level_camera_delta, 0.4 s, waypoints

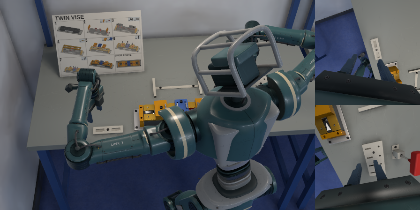R 381 1242 1305, 1 100 -1, -9 1 100, 35. L -260 1233 1034, 0 100 1, 42 -1 91, 61. Base. Camera 1409, 0 75 66, 100 1 0

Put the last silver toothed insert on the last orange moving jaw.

done
